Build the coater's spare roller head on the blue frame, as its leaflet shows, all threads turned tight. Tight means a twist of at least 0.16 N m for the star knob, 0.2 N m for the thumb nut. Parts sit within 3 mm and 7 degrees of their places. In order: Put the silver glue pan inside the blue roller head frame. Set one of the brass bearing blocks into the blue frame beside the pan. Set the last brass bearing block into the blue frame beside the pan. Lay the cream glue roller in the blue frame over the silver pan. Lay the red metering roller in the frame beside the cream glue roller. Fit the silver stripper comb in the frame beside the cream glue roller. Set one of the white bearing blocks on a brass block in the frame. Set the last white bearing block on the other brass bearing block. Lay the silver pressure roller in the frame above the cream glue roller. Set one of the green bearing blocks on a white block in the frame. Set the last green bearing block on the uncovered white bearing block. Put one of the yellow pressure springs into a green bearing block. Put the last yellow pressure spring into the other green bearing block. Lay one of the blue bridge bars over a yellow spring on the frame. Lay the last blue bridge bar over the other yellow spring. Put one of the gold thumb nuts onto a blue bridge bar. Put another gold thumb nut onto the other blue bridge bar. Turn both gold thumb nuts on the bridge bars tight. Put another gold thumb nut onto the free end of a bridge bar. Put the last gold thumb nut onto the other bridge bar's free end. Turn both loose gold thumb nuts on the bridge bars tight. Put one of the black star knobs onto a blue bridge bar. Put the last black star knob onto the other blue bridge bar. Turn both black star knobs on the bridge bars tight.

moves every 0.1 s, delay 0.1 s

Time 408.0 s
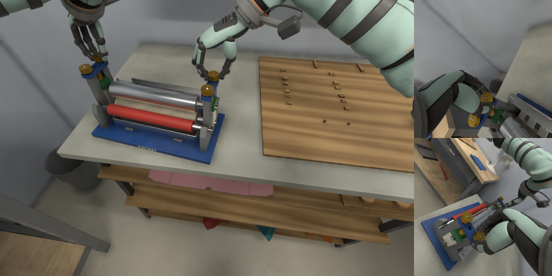C551 R500560338498600505400498509019t512523604i517554605m503555605e577541294 L433560358499600500582501442019t513476604i518445606m503444606e406522286 E500534

R499498499500548500500 L501498497501548500500m500505498
R499498499500549500500 L501498497501549500500
R499499499500550501500 L500498498500550500500
R500498500500550501500 L500498498500550500500
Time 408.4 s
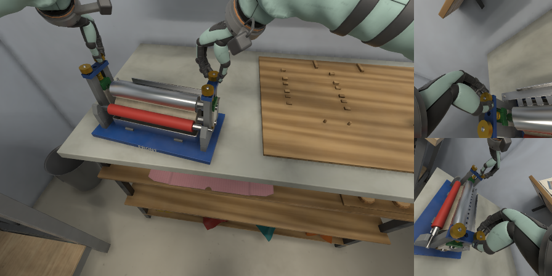C551 R499560338503600505432498574017t512524604i518553605m503555605e582531291 L433560358500600501521501402017t514475604i517446606m503445605e391531279 E500534

R500498500500550500500 L500498498500550499500t500489497
R500499500501550500500t502510497i499495498 L500498498499550499500
R501499500501550500500t502508498i499495499m500497499 L500498498500549500500
R502498500500550500500 L501498498500550500500
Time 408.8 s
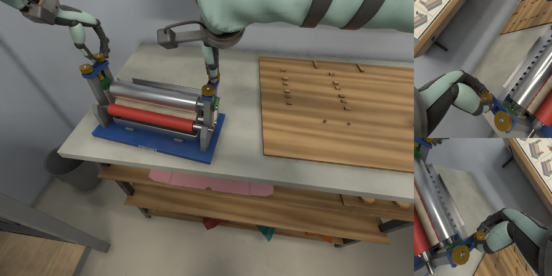C551 R499560339506600502502497600017t512524604i518553605m503555605e571517290 L433560357500600500448500415017t514475604i517446606m503445605e386539277 E500534

R501498500500550500500 L501498499499550500500
R501499499501549500500 L501498499499548500500
R502498499501540500500 L501498498500541499500t498489497i500511497
R502498498500529500500t500510497i499494498 L502498498500531500500
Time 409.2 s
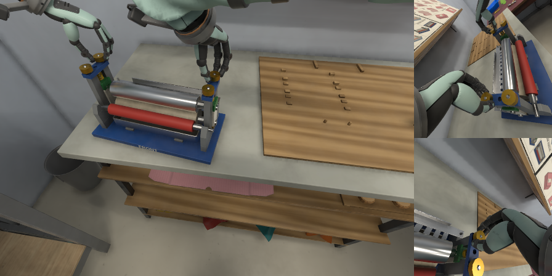C551 R500560339506600498569497572018t513524604i518554605m503555605e548506286 L433560357501600500404501471017t515475604i517446606m503445605e396542285 E500534

R501498498500516500500t500511497i499493498m500496499 L502498498500517501500
R501498498t500509497m500497499
Rt500511497m501496499
R501499498500500501500i500492497m501496498
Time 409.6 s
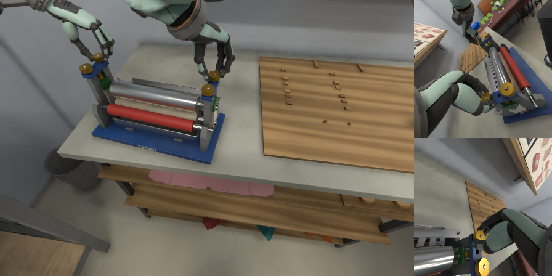C551 R500560339506600497582497557017t513525604i518554605m503555605e539505284 L433560357501600500400501492017t514475604i518446606m503446605e404540289 E500534

hold
R501498497500499500500t500508498i500494498m500497499 Lt498491497i499507497m500502499
R501498498500497500500t500503499i499498500m500499500 L502498498499498500500t499497499i500502499m500501500
R501498498500494501500t500499500i499501500m500501500 L502497498499495500500t500501500i500499500m500499500
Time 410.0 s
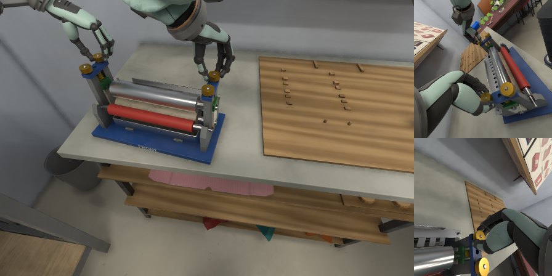C551 R500560339506600497582496557017t513525604i518554605m504555605e539505284 L433560357501600500400501492017t514476604i518446606m503446605e404540290 E500534

R501498498500485501500t500499500i499501500m500501500 L502497497500486500500t500501500i500499500m500499500
R501498497500475500500t500498500i500502500m500502500 L502497497500475500500t500502500i500498500m500498500
R501497497499463500500t499498500i500502500m500503500 L502496498500463500500t500502500i500497500m500497500
R501497497499453500500t499495500i500505500m500505500e552522514 L502496499500453500500t500505500i500493500m500494500
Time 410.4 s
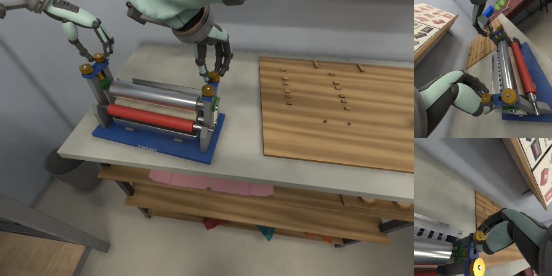C551 R500560339506600499562497578022t514522604i517557605m504557605e546505285 L433559357501600500407501464022t514478604i518444606m503443605e398542286 E500534

R501497498500449501500t499496500 L502497499500449500500t499504500m500495500
R502497499500449501500m500502500 L502497499500449499500i499496500m500498500
R502498498500449501500 L502497499500449499500i499499500
R501499498500449501500 L502498499500449499500i500501500
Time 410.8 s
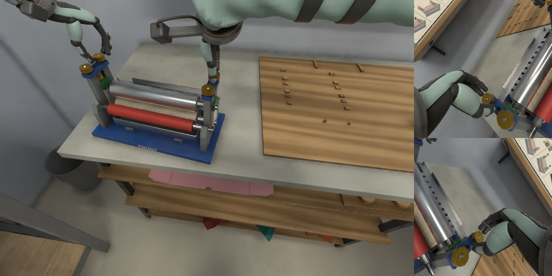C551 R499559338506600503490498599030t513519604i517561605m504561605e569515290 L433559357500600500459500409031t513482604i518438606m503439605e386539277 E500534

R502499498500448501500 L501498500500449500500i500501500
R502500499499449501500 L501498500500449500500
R502500499499449500500 L501499500500448500500
R502500499500448500500 L500500500500448500500
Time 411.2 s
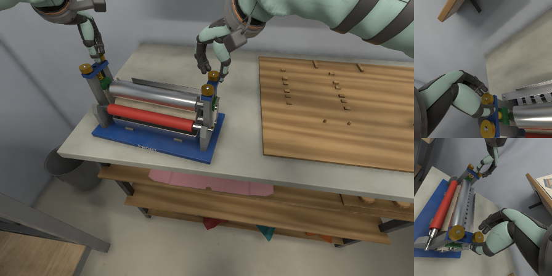C551 R499559338502600506423498564030t513518604i517561605m504561605e582531291 L433559358501600500535500406030t513482604i518439606m503439605e390531279 E500534

R501501499500448501500 L500500500500448501500
R501501499499450501500 L500499499500450501500
R501501499500458500500 L500499498500458501500
R500500498501469500500 L500498498500469500500
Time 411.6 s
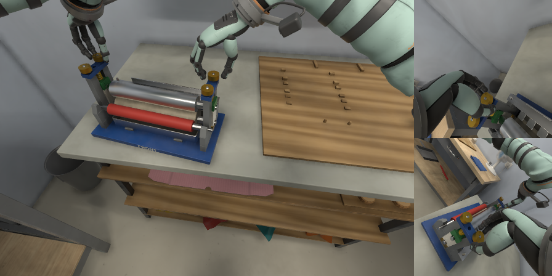C551 R500559338497600504400497493030t513518604i517561605m504561605e576541294 L432560358500600501590501456030t513482604i518439606m503439605e406522286 E500534

R499499498501483500500 L500498498500483500500
R500498498500495500500 L501498498
L501498498500499500500
hold
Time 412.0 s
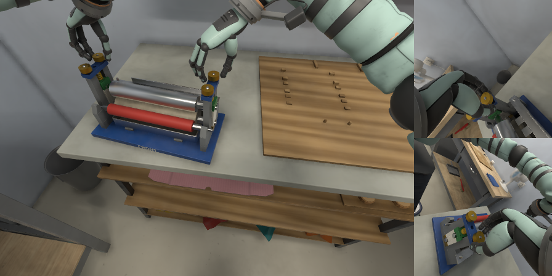C551 R500560338495600504404497471030t513518604i517561605m504561605e570542296 L433560358499600501597501476030t513482604i518439606m503439605e415519288 E500534

Rt500503500i500497500m500497500 Lt499498500i500504500m500503500
R500499499500501500500t500505500i500491500m500491500 L500499498500501500500t499492500i500506500m500505500
R500499499500502500500i500490500m500495500 L500498498500503500500t500490500i500506500m500505500
R500499498500505500500t500504500i500495500m500495500 L500498498500505500500t500496500i500507500m500505500
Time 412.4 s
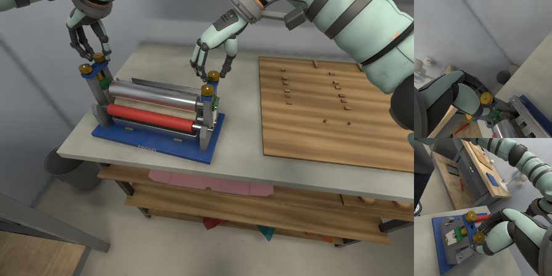C551 R500560338495600504404497472023t513521604i517556606m504556606e570542296 L433560358499600501597501476023t513478604i518443606m503443605e415519288 E500534

R500498498500510500500t499500500m500499500 L501498498500509500500t500501500i500502500m500505500
R500498499500519500500t500505499i500497499m500498499 L501498498500519500500t500497499i500503499m500501500
R500499499500529500500t502511497i500493497m500496498 L501499498500529500500t500491498i500507498m500501499
R500499498500539500500t502510498i500494498 L502499498500539500500t501486496i499510497m501503498
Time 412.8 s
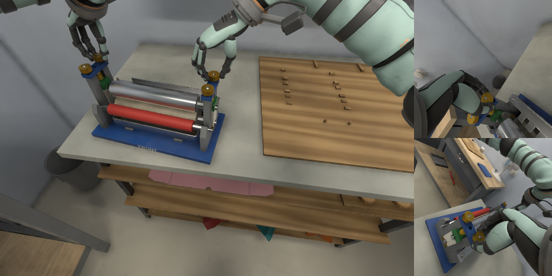C551 R500560338497600505400497495020t512522604i518554606m504554605e574542295 L433560358499600501589501455019t513477605i518444606m503446606e410520287 E500534

R500498498500546500500t503511497i500494498 L502498498500546500500t501486496i499511497m501504498
R499498498501548500500t503511497i499493498 L501498498500549499500
R499498498500549500500t504512497i499492498m500496499 L501498498500550499500m500505498
R499498499500550500500 L501498498500550500500
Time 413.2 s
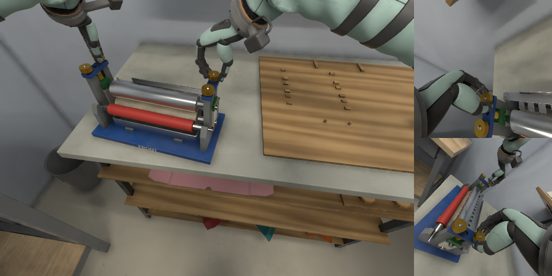C551 R500560338501600506420498560018t511523604i518554605m503554605e583535291 L433560358500600500539500408017t512475604i517445606m503445605e394529281 E500534

R500498499500550500500 L501498498500550500500
R500498499500550500500 L501498498500550500500
R500498499501550500500 L501498498501550500500
R500498499501550499500 L501498498501550500500
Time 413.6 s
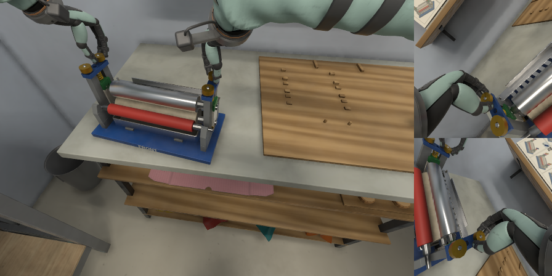C551 R499560338504600503483498599018t511524604i517554605m503554605e575520290 L433560357500600500465500406017t512475604i517445606m503446605e386537276 E500534

R500498499500550499500 L501498498500549500500
R501498499500550499500 L501498498500550500500
R501498499500549499500 L501498498500549500500
R501497498500541499500 L501498498501541501500
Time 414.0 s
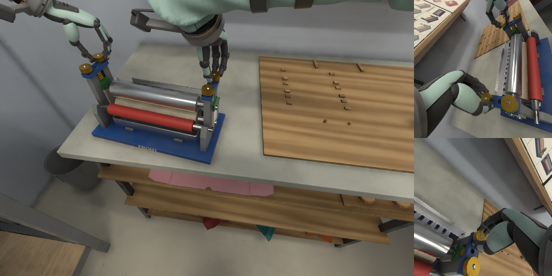C551 R500560339506600499555498583018t512524604i517554605m503553605e555508287 L433560357502600499410501456017t512475604i517445606m503446605e392542282 E500534

R501497498500530499500 L502498498501530501500
R500498498500516500500 L502498497500516501500
R500498498501505500500t504510498m500497499 L502498497500506502500
Rt504511497 Lt502486496m501502499
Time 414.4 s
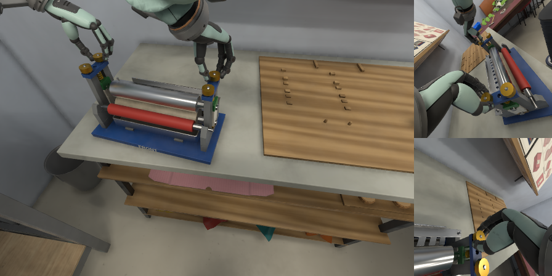C551 R500560339505600497582497557018t512524604i517554605m503554605e540505284 L433560357502600500400502492017t513476604i517445606m503446605e404540289 E500534

Rt504512497i500491497
Rt503509498i500493498 L501498498500499501500t501489497i500507498
R500498498499498500500t501503499i500498499m500499499 L501497497500497501500t500496499i500502499m500501500
R500498498499494500500t500499500i500501500m500501500 L502497497500494501500t500501500i500499500m499500500
